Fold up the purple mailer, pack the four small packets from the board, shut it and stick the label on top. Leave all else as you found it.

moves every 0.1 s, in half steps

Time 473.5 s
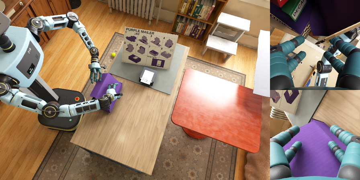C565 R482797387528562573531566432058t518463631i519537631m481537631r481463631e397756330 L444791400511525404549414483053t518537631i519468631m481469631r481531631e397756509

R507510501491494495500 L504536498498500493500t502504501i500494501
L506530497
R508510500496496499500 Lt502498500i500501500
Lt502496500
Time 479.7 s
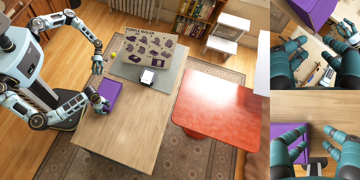C565 R463790346523597491464500407031t518476631i519524631m481524631r481476631e392741308 L445797422499539408557425467027t519522631i519478631m481479631r481521631e390755515

L599458541571464548500t500496499i500505499m500506499r500494499
L598460527569446538500t500491498i500513497m500513496r500487496
L594462515566432527500t500505502i500493503m500492503r500508503
L586466502557420516500e531418491
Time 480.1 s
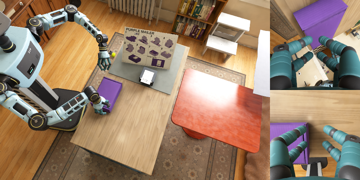C565 R463790346523597491464500407031t518476631i519524631m481524631r481476631e392741308 L460791427510571430581453464014t519516630i519486629m481487629r481513629e399743513

L580472491550414506500e531430482
L572478483541410498500t500503501r500505501e531440477
L566482474534406488500
L561488467525404480500
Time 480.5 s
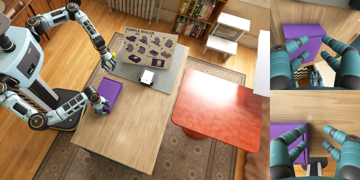C565 R463790346523597491464500407031t518476631i519524631m481524631r481476631e392741308 L471788426538584461591458497025t519521631i519479631m481480631r481521631e406734507

L560490460519404471500
L555496453513404463500
L550502448509404456500
L544512439506408445500
